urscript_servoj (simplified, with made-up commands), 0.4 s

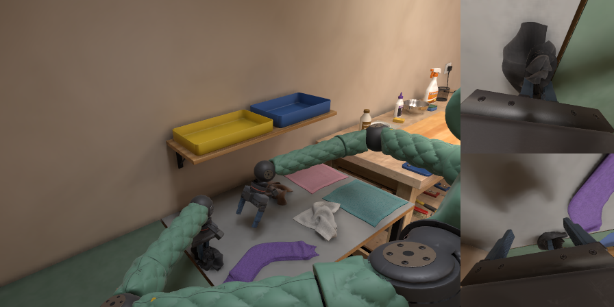R joints 81 29 -94 99 90 -56 -20, 760 87 79, 1 47 -88, -100 3 0, 100. L joints 72 54 -85 105 74 -87 54, 746 309 27, 0 8 -100, -4 100 8, 14. Torso joints 648. Camera -49 678 856, 75 -50 -43, -57 -82 -6
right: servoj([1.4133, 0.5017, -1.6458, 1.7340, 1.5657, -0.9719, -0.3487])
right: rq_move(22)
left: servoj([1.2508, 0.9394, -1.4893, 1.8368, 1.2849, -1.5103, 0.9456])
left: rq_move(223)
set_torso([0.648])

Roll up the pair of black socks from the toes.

left: servoj([1.2470, 0.9487, -1.4892, 1.8336, 1.2828, -1.5072, 0.9342])
left: rq_move(238)
